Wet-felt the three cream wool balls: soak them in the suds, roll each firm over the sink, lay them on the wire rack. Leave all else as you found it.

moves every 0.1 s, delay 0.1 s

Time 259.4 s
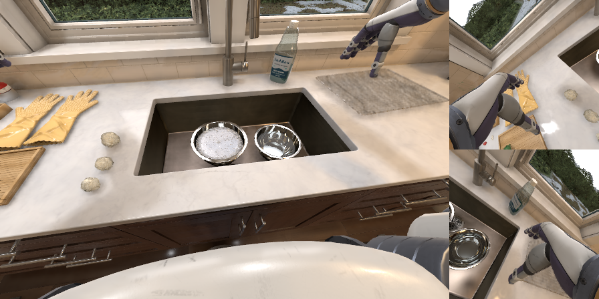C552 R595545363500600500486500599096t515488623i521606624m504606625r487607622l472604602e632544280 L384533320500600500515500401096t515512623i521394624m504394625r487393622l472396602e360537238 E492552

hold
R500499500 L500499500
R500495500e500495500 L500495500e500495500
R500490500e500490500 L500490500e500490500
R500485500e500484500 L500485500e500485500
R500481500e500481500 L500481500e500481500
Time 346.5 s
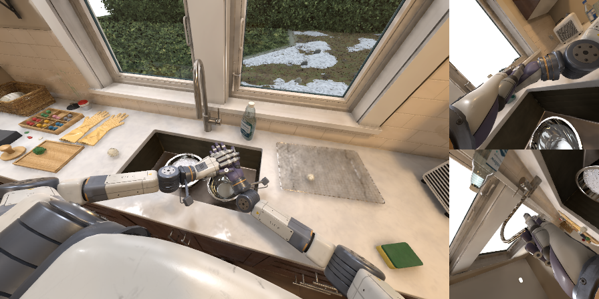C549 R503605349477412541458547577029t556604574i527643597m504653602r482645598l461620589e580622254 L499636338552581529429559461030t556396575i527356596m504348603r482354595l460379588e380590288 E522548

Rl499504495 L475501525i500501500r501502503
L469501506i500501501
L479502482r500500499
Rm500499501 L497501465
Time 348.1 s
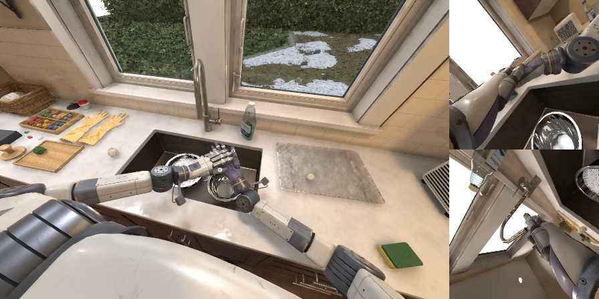C549 R503605349477412541458547577029t556604574i527643597m504653602r482645597l461621588e580622254 L493636335552581528429559461030t556396575i527357597m504346601r482353596l461379588e378588283 E522548

L515501522m500501501
L495501535m500500499r501503503l499498497
L477501528r501502503
L468501511l500501501
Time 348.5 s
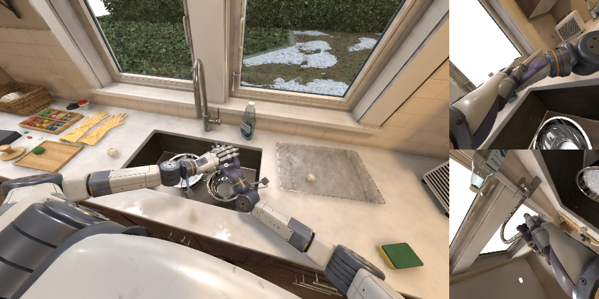C549 R503606349477412541458547577030t556604574i527643597m504654602r482645598l461621588e580622253 L497636344552581528429559461030t556396575i527357597m505346601r482356598l461379588e382589290 E522548

L477502486r500499500l500498497
L493501467
L513501465m500501502r500499499
L528501475r500498498l500497496
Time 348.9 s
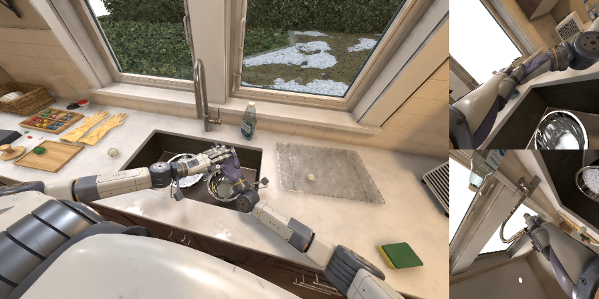C549 R503606349477412541458547577029t556604574i527643597m504653602r482645597l460621587e580622254 L491636338552581528429559461030t556396575i527357597m504346600r482355597l461380588e378587284 E522548

L528501498
Rl500499500 L517501521
Rl499502497 L496502533r502502501l499498497
L478502531r501502502l500501501
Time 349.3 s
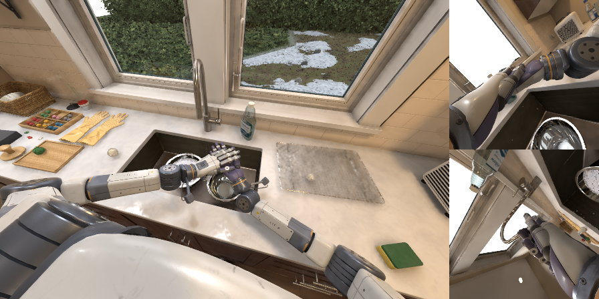C549 R503606349477412541458547577029t556604574i527643597m504653602r482645598l461620589e580622254 L499636340552581529429559461029t556396575i527357597m504347602r482353595l461379588e381591288 E522548

Rl499503496 L476501520r501501500l499498497
L487501508r500499499
L497501502
Lr499498497
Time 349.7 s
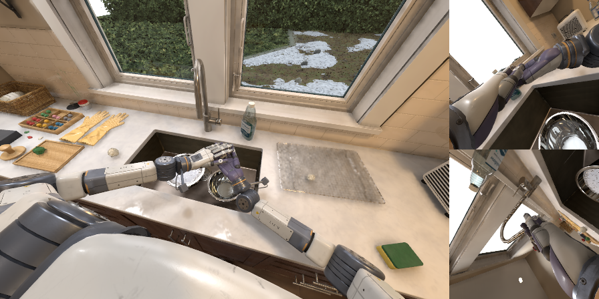C549 R503605349477412541458547577030t556604574i527643597m504654601r482645598l460620588e580622254 L492636347552581528429559461030t556396575i527356596m504346601r483356599l460380588e381587290 E522548

Lr499498497
L499501499
Rm500498501 L494501491i500501502m500501502r500498497
L487501480
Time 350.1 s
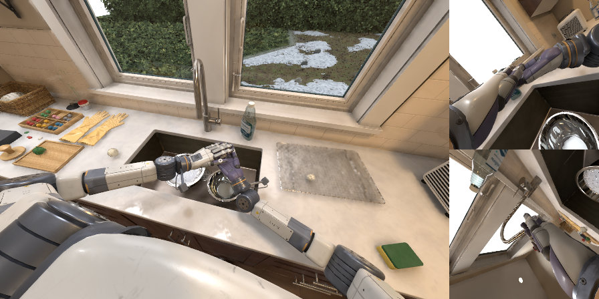C549 R503605349477412541458547577030t556604574i527643597m504654601r482645598l460620589e580622254 L492636347552581528429559461030t556396575i527356596m504346601r482356599l460379588e380587289 E522548

L494502469m500502502
L510501462r500498497
Rl500503496 L524501472
L530502492i500500499m500502502r500498497l501501500
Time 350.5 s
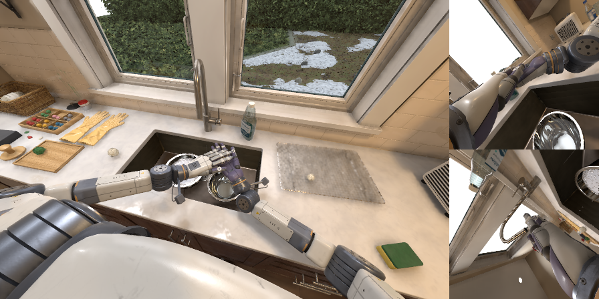C549 R503606349477412541458547577029t556604574i527643597m504652602r482645597l460620588e581622254 L493636336552581529429559461029t556396575i527357598m504347602r481356598l460379588e378588283 E522548

L519502516m500500499r501498497l500498497
Rl500502497 L502502533m500499499
Rl500499501 L482502531r502498497
Rm500500501l499502497 L470501517r502498496
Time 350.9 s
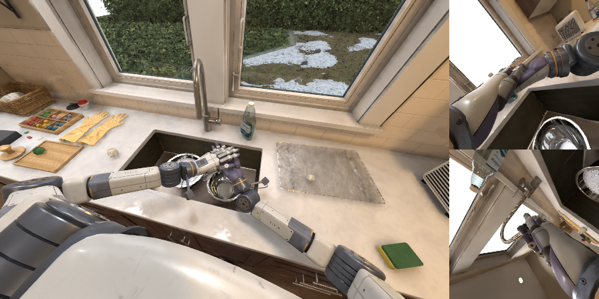C549 R503606349477412541458547577029t556604574i527643597m504652602r482645598l461621588e580622253 L497636343552581528429559461030t556396575i527357597m504346601r482356598l461380589e382591289 E522548

Rm500500501 L473501493r500499498
Rm500501501 L488501471
L508501464i500500501m500502502r499499498
L525501470
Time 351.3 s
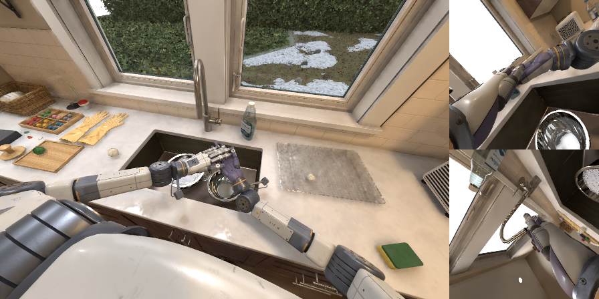C549 R503606349477412541458547577029t556604574i527643597m504653602r482645597l460621588e580622254 L490636339552581528429559461030t556396575i527357596m504345600r483357600l460379588e378587284 E522548

Rl500502497 L528501491m500503503l500498496
Rl501499500 L521501515m500501501r502498498
Rl500502497 L504502530m500499500r503498497
Rm500500499 L484502533r503498496l500501501
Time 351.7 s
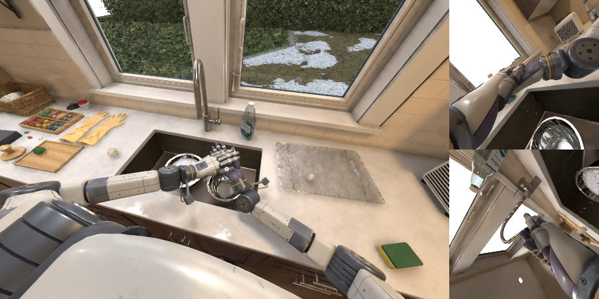C549 R503606349477412542458547577029t556604574i527643597m504653602r482645598l461619590e580622254 L499636339552581528429559461029t556396575i527356597m504347602r481355597l461379588e381592287 E522548

L472501518r502498496l499498497
L471501496r500499498
L486501474m500502502r499499498
Rm500499501 L506502462m500502502
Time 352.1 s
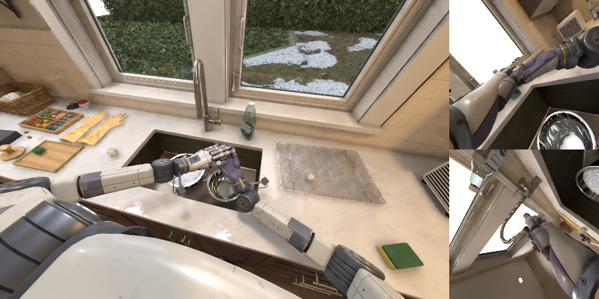C549 R503606349477412541458547577029t556604574i527643597m504654601r482645597l461621588e580622254 L490636343552581528429559461031t556396575i527356596m504345600r484356599l460380588e379587286 E522548

Rm500500501 L522502470i499501501m500503502r499498497
L530502489i500501500
L522501512l501501500
L506502530m500499500r502498497l500498497
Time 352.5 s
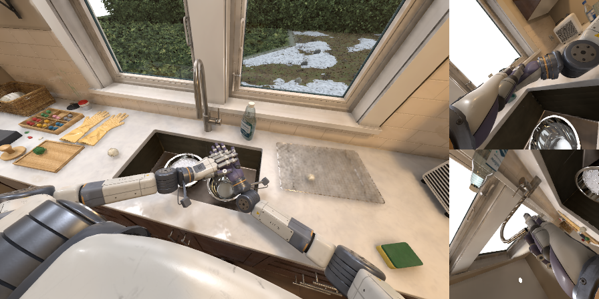C549 R503606349477412542458547577030t556604574i527643597m504654602r482645598l461621588e580622254 L498636336552580529430559461029t556396575i527357597m504348603r480355598l460379588e380592284 E522548

L486502532i500499500r502498497
Rm500500499 L471501521r502498497
L472501499r500499498
Rm500499500 L484501476i500501501r499498497
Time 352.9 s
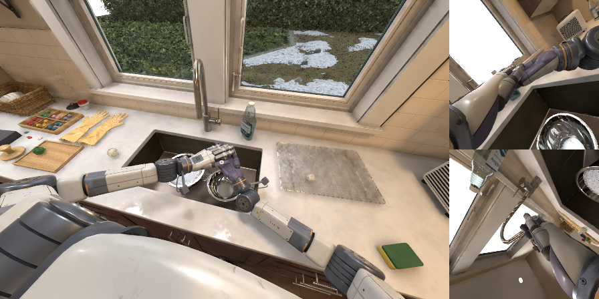C549 R503606349477412541458547577030t556604574i527643597m504654601r482645597l461621588e580622254 L492636346552581528429559461031t556396575i528355595m505346602r483356599l461380588e380589288 E522548

L503501465i499503503r499498497
L522502467
Rl500502497 L529502487m500503502l500498496
Rl500499500 L525502510i500499499m500503502r501498497
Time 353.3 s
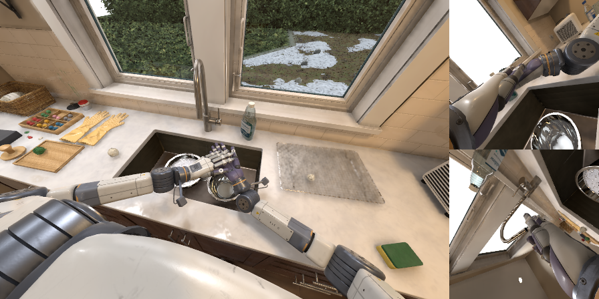C549 R503606349477412541458547577029t556604574i527643597m504653602r482645598l461621588e580622254 L496636335552580529430559461029t556396575i527357598m504347602r480355598l461379588e380593283 E522548

Rl500502497 L507502528m500501500r503498497
L487502534m500499499l499498497
L474501522m500499500r502498497l500501501
Rl499503496 L470500500r500499498l499498497
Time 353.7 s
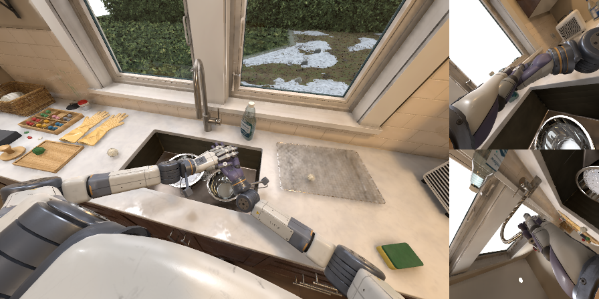C549 R503606349477412541458547577029t556604574i527643597m504653601r482645598l461621588e580622253 L495636345552581528429559461030t556396575i527356596m504347601r483356599l461379588e382591289 E522548

Rm500500501l499502496 L482500478l499497496
Rl499502497 L501501463r499498497
Rl500502497 L520502468i499502502r499498497
Rl500502497 L530501485i500501501e512516510
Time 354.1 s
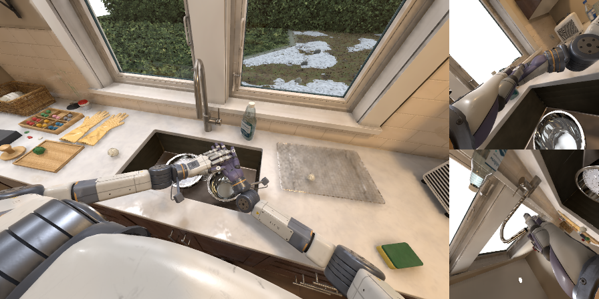C549 R503606349477412541458547577029t556604574i527643597m504654602r482645597l460621588e580622254 L491636337552581528429559461030t556396575i527356596m504345600r482357600l460379588e378589282 E522548

L525501508r501498497
Rl500499501 L510502528m500501501l500501500
Rl500502497 L490502532r503498497l500498497
L473501524r502497495
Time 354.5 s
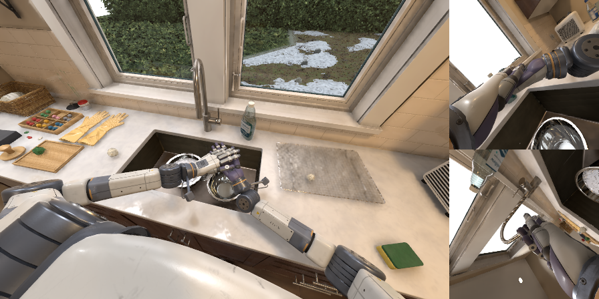C549 R503605349477412542458547577029t556604574i527643597m504653602r482645598l461620589e580622253 L498636342552581528429559461030t556396575i527357597m504346601r482357600l461380589e382592288 E522548

L471501503m500501501r500497496
L479501480r499498497l499497496
Rl499502497 L491501473
L497501483i499501502
